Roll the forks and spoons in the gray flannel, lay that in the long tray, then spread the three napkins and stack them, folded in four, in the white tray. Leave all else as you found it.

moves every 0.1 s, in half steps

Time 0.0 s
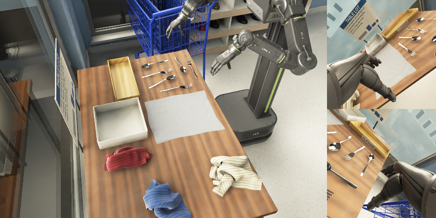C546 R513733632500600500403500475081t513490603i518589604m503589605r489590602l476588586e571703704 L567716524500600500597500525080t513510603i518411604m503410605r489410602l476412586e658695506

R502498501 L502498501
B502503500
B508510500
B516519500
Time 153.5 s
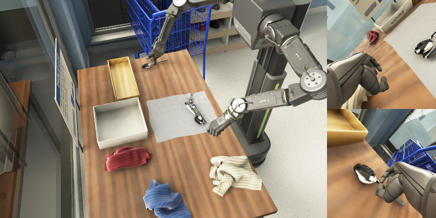C546 R475768606500600500458500591000t515530590i516543591m506538554r492534549l482534544e523675628 L555752450500600500597500525008t515475590i515446592m506463562r492466555l482468550e636664436

R502476501
R503478503
R501478503
R501482503
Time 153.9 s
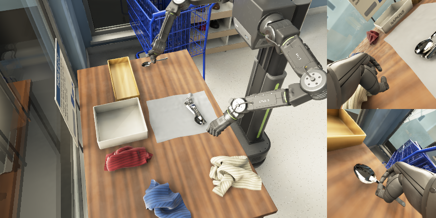C546 R475764606500600500458500591000t515530590i516543591m506538554r491535548l482535544e522672630 L555752450500600500597500525008t515475590i515446592m506463562r492466555l482468550e636664436

R502486501
hold
hold
hold
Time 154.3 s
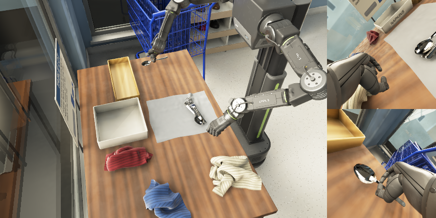C546 R475762606500600500458500591000t515530590i516543591m506538554r491535548l482535544e522671630 L555752450500600500597500525008t515475590i515446592m506463562r492466555l482468550e636664436

hold
R502498501
R503496497
R506492489
R508490482500496500500
R513488468500492500500
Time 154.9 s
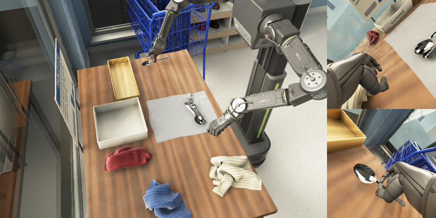C546 R475762604500600500457500591000t515530590i516543591m506538554r491535548l482535544e522671630 L555752450500600500597500525008t515475590i515446592m506463562r492466555l482468550e636664436

R516488457500488500500i500497499
R523490444500482500500
R528490435500476500500e493492470
R535492427500472500500e493492464
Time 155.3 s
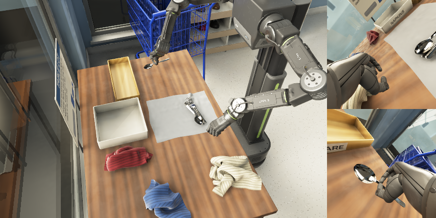C546 R479760594500600500447500585000t515530590i516543592m506538554r491535548l482535544e521670627 L555752450500600500597500525008t515475590i515446592m506463562r492466555l482468550e636664436

R537494420500468500500e493490458
R538496416500466500500
R539498414500464500500
R541496415498464499500
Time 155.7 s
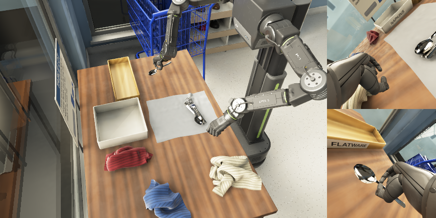C546 R485759580500600501432500573000t515530590i516543592m506538554r491535548l482535544e520669619 L555752450500600500597500525008t515475590i515446592m506463562r492466555l482468550e636664436

R540496416498464499500
R540496416498464499500e499502451
R540496416500464500500e501498448
R538496416499464502500e502496444
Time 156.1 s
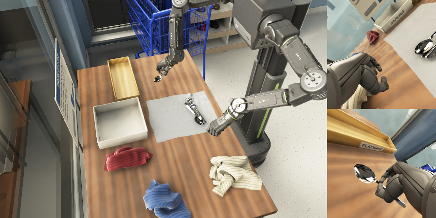C546 R491759565500600500418500557000t515530590i516543592m506538554r491535548l482535544e520669612 L555752450500600500597500525008t515475590i515446592m506463562r492466555l482468550e636664436

R538496416499464502500
R538496416498464499500
R540496416498464499500
R542496417498464499500t501505497i501496498
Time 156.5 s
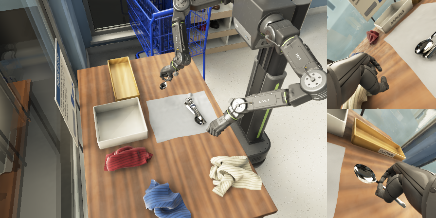C546 R498758551500600500408500539000t515530590i516543592m506538554r491535548l482535544e521669603 L555752450500600500597500525008t515475590i515446592m506463562r492466555l482468550e636664436

R542498417500464500500e511504447
R543498420500466500500e513502443
R545498420500466500500e514500444
R549496421497468501500e516504446
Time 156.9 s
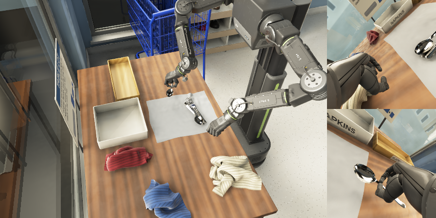C546 R505758537500600501402500520000t515530590i516543592m506538554r491535548l482535544e522670594 L555752450500600500597500525008t515475590i515446592m506463562r492466555l482468550e636664436

R551496422498468499500
R553498423498470499500e519522456
R554498425500470500500e521542469
R554498425500472500500e523554474
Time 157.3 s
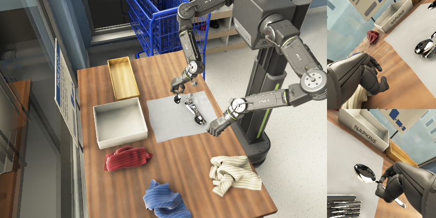C546 R513758523500600501400500503000t515530590i516543592m506538554r491535548l482535544e525672587 L555752450500600500597500525008t515475590i515446592m506463562r492466555l482468550e636664436

R554498425498470499500e525556477
R554500425497472501500e530558474
R555500423497470501500e533560475
R554498425497472501500e537558470
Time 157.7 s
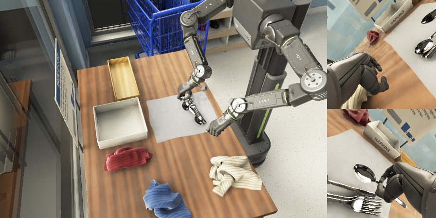C546 R522758510500600501401500486000t515531590i516543592m506538554r491535548l482535544e530682582 L555752450500600500597500525008t515475590i515446592m506463562r492466555l482468550e636664436

R554500427498472499500e540554467
R550500432498474499500e540546469
R545504439497476501500e542544470
R538506449497480501500e540542475
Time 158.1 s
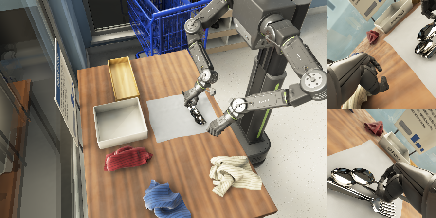C546 R529758500500600500404501473000t515531590i516543592m506538554r491535548l482535544e536690577 L555752450500600500597500525008t515475590i515446592m506463562r492466555l482468550e636664436

R532512460499484502500e539540479
R525514470e535534484
R517518480497494501500e529530489
R512518489497496501500e523526493
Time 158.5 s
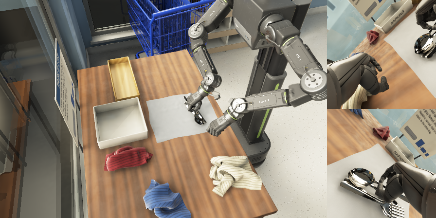C546 R534761493500600500406500466000t515531590i516543592m506538554r491535548l482535544e542696574 L555752450500600500597500525008t515475590i515446592m506463562r492466555l482468550e636664436

R508520494e522524497
R505516497e520522498
R504514499e518520497
R504510499e515518499
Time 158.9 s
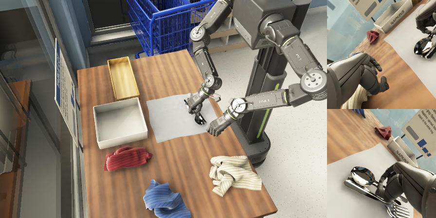C546 R534764492500600500406500465000t515531590i516543592m506538554r491535548l482535544e545700574 L555752450500600500597500525008t515475590i515446592m506463562r492466555l482468550e636664436

R504506501500500500500e513516498
hold
R501500503
hold
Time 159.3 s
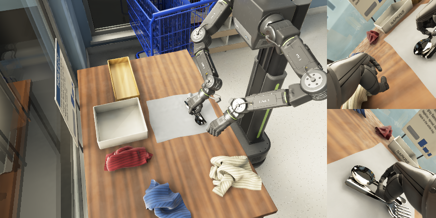C546 R534765492500600500406500465000t515531590i516544592m506538554r491535548l482535544e547702574 L555752450500600500597500525008t515475590i515446592m506463562r492466555l482468550e636664436

hold
Rt500504498i500496498
Rt500502499i500499499
Rt500499500i500501500
hold
Rt500497500i500502500
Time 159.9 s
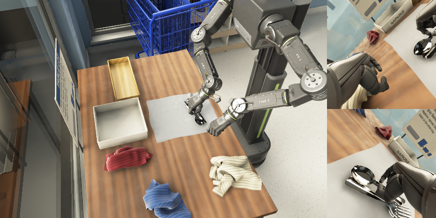C546 R534765492500600500406500465000t515530590i516544592m506538554r491535548l482535544e547702574 L555752450500600500597500525008t515475590i515446592m506463562r492466555l482468550e636664436

Rt500495500i499507500m500499502r500500502l500500501
Rt500493500i499510499m500499504r500499504l500499503
Rt500496500i499507499m500499506
Rt500499501r500500503l501498504
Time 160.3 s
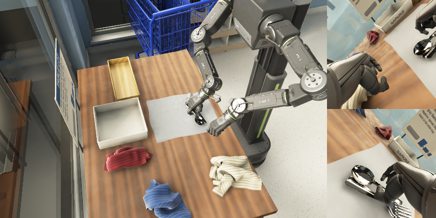C546 R534765492500600500406500465008t515524590i515553592m506537558r491534552l482534546e547702574 L555752450500600500597500525008t515475590i515446592m506463562r492466555l482468550e636664436

Rm500500504r500500502
Rt500501500
Rr500500502l500500501
Rl500500501
Rr500500501
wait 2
R501496503
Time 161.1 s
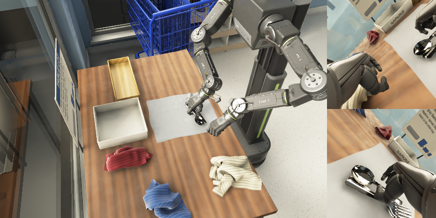C546 R534765492500600500406500465007t515525590i515554591m506537562r491534555l482533550e547702574 L555752450500600500597500525008t515475590i515446592m506463562r492466555l482468550e636664436

R501492503e506506502
R501484503e505508504
R501476503e504508506
R501470504 L503498505
